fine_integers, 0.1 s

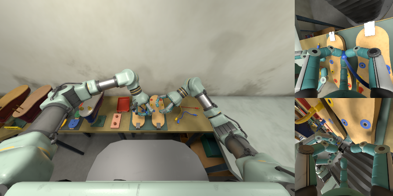R 435 -70 90, -35 76 -55, -80 -54 -24, 36, tips 0 -26 132, 23 13 132, -23 13 133. L 415 -3 78, -36 -39 -85, -33 90 -27, 8, tips 0 12 131, 11 -6 132, -10 -6 132. Base. Head 0 49. Camera 105 -1 582, 66 0 -75, 0 -100 0
43541,-7047,9023,-21146,9522,9430,3648,0,-2626,13240,2251,1328,13229,-2281,1316,13253,41525,-316,7807,3787,-26385,4811,842,0,1234,13133,1137,-598,13240,-1002,-552,13186,0,0,0,8,8493

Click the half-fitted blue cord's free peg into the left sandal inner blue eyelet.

43542,-7063,9021,-21148,9523,9429,3675,0,-2619,13240,2202,1268,13171,-2333,1338,13274,41521,-309,7817,3787,-26387,4813,0,0,-259,12038,-911,555,11257,1017,587,11212,-12,-11,-1,16,8488
